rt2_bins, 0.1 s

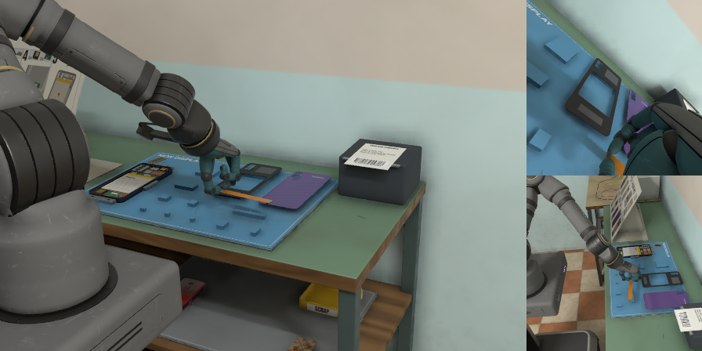R 456 9 859, 3 -1 -100, 97 -24 3, 3, tips 15 27 91, 16 48 92, 5 38 53. Base. Camera -392 -516 1278, 82 44 -36, 46 -89 -3

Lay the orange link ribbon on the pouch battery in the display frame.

0 128 136 130 128 128 141 255 128 128 128 128 128 128 128 128 128 128 128 128
